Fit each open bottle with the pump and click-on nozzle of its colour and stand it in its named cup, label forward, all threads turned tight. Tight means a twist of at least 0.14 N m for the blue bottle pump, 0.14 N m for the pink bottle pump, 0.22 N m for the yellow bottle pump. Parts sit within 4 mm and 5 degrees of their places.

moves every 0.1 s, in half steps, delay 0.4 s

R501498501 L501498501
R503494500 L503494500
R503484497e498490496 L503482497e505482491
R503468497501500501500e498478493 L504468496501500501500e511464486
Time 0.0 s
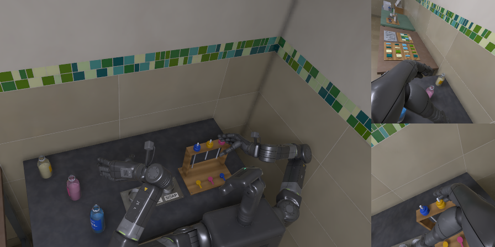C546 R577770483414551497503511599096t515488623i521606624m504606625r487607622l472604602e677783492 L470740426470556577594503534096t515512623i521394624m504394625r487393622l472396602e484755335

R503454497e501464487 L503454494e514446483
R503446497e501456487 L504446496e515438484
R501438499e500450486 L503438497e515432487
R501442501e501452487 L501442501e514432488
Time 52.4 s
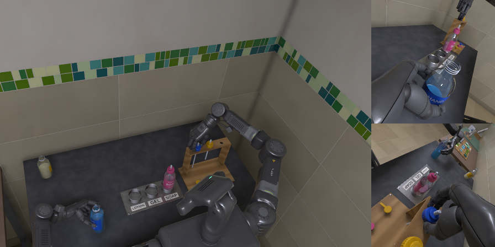C546 R554794496500600500418500442027t515525624i524567625m506567625r490540564l479539558e628751462 L451823409582553479475500403054t515490624i523421626m506421626r490460566l479461559e432794325

Rr500500497l500500498 Lt502467494i499514497m500516496r500500497
Lt503465492i498517496m500517495l501500497
Rt504532488r500501497l500501498 Lt503465491i498519496m499518495r500500497
Lt503465491i498519496m499518495r500500497l501499497
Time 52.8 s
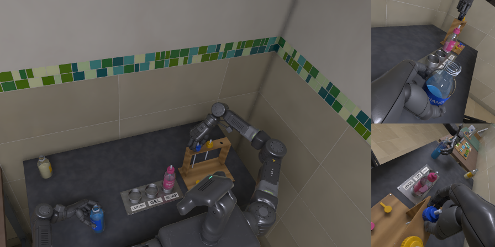C546 R554794496500600500418500442026t515525624i525566625m506566625r490540561l479539555e628751462 L451823409582553479475500403053t515489624i524423626m506421626r490460566l479461559e432794325

R501496499 L501494499e496492499
R501480499r499501499l500501499 L501480499r500500497l500500498
R501464499e496482502 L501464499l500500498
R501452499e496472502 L501452499
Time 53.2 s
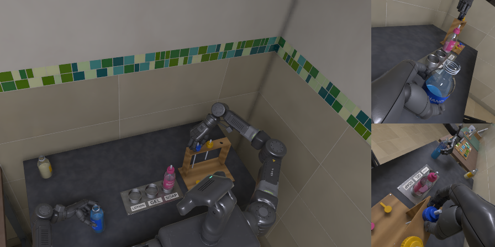C546 R554794496500600500418500442026t515525624i525566625m506566625r491541558l479540552e628751462 L451823409582553479475500403048t515486624i523424625m506422625r490460562l479461556e432794325

R503454497r500501499l500501499 L501452499r500499498l500499498
R504472498 L501468499
hold
R503496500 Lr499499499l500499499
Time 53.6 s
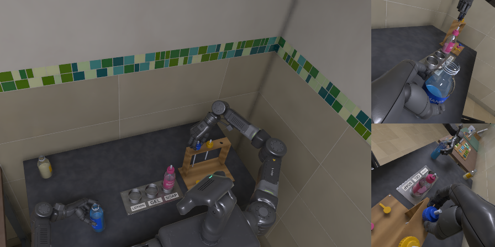C546 R553789496500600500419500442026t515525624i525566625m506566625r490541557l478541551e627748462 L451818409582553479475500403048t515486625i523425625m506423625r491460559l479460553e430790324

R501498499
hold
R501484499 L514494508500494500500r500499499
R503460497500498500500 L535492527500482500500
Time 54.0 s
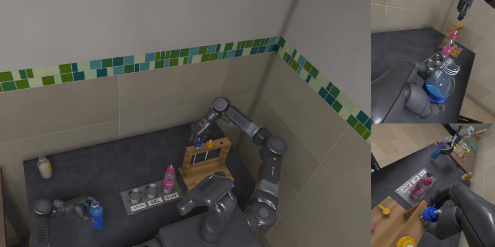C546 R554786496500600500418500442026t515525624i525566625m506566625r490542556l478542551e627747462 L451814409582553479475500403048t515486625i523425625m506423625r490459557l479459552e429789324

R503434500500494500500 L556490545501470501500
R503420500500492500500t505532488i496483494r500501500 L568488556501464501500
R501414499500492500500 L572488561499460501500
R501410499500492500500e472456501 L574488562499458501500
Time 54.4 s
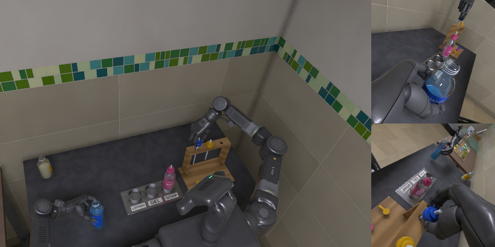C546 R553784497500600500418500442026t515525624i525566625m506566625r490542556l478542551e627746462 L452814410583553480477500403048t515486625i523425625m506423625r490458557l478459551e430789323

R500412497500492500500e469452501 L572488561500460500500
R498412496500492500500 L574488559501460501500
R490422488500492500500 L571486559501460501500
R478444479500492500500 L568488554501464501500e495502534
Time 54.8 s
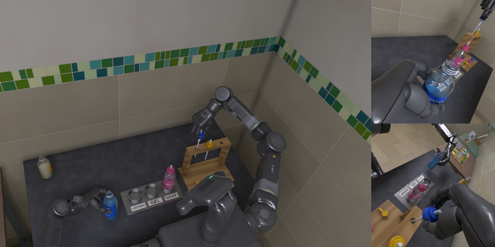C546 R553769497500600500421500438026t516525624i524566625m506566625r490543556l478542550e623741463 L464813422584554500501499400048t515486625i523425625m506423625r490458556l478459551e431790320

R464460468500492500500 L568486554501466501500e512534545
R450476460500490500500 L569486555501464501500e544580556
R439486450500490500500 L572488561500460500500e577614568
R434494445500488500500 L571488562500458500500
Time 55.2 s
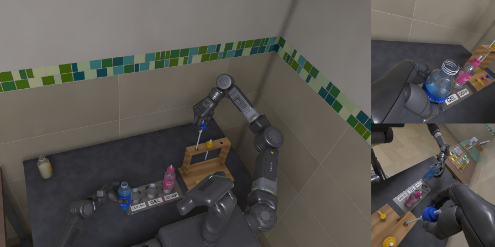C546 R551753495500600499425500433026t516525624i524566625m506566625r490543556l478542550e616732463 L479811436580555524529499404048t515486625i523425625m506423625r490458556l478459551e430791324

R432494444500490500500 L571486562500458503500
R429498444500490500500 L571490559500460503500
R431498442500490500500e456490500 L565496554500464503500
R431498442499488501500e456490497 L546514539501474501500
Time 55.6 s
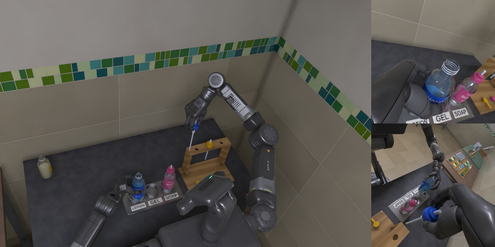C546 R540749487500600500430500429026t516525624i524566625m506566625r490543556l478542550e610730463 L492809448572555542551499414048t515486625i523425625m506423625r490458556l478459551e442808336

R435496446501490501500 L526528522501484501500
R455498463t502533488m499484494 L509526505
R481498482500498500500
hold
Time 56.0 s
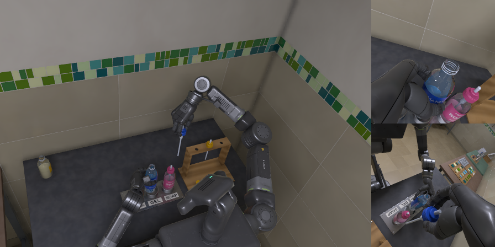C546 R528749477501600499435500424026t516525624i524566625m506566625r490543556l478542550e604729463 L503809458561556557568500427048t515486625i523425625m506423625r490458556l478459551e459821349

L501498499t502465490r500499499
hold
hold
hold
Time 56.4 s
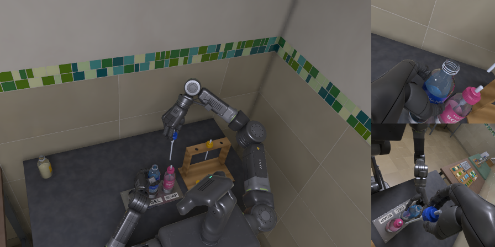C546 R521749471501600499438500422026t515525624i524566625m505566625r490543556l478542550e598728463 L505813460558555560572500430048t515486625i523425625m506423625r490458556l478459551e466825350

L498498496
hold
hold
hold
